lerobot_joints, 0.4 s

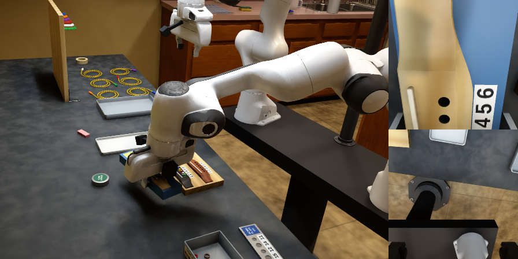R joints 6 -20 6 131 2 68 11, 496 -266 326, 0 0 -100, 0 -100 0, 80. L joints 10 55 16 64 -5 57 -62, 789 66 87, 2 -17 -98, -99 -10 0, 60. Camera 1243 836 693, -53 -72 -45, -83 56 8
{"right_j1.pos": 6.1, "right_j2.pos": -19.8, "right_j3.pos": 5.6, "right_j4.pos": 131.4, "right_j5.pos": 2.0, "right_j6.pos": 68.4, "right_j7.pos": 10.5, "right_grip.pos": 100, "left_j1.pos": 10.3, "left_j2.pos": 55.0, "left_j3.pos": 16.1, "left_j4.pos": 64.2, "left_j5.pos": -4.9, "left_j6.pos": 57.4, "left_j7.pos": -62.5, "left_grip.pos": 75}

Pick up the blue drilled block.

{"right_j1.pos": 6.1, "right_j2.pos": -19.9, "right_j3.pos": 5.6, "right_j4.pos": 131.4, "right_j5.pos": 2.0, "right_j6.pos": 68.4, "right_j7.pos": 10.5, "right_grip.pos": 100, "left_j1.pos": 14.4, "left_j2.pos": 53.6, "left_j3.pos": 10.1, "left_j4.pos": 66.4, "left_j5.pos": -2.4, "left_j6.pos": 52.6, "left_j7.pos": -36.7, "left_grip.pos": 62}
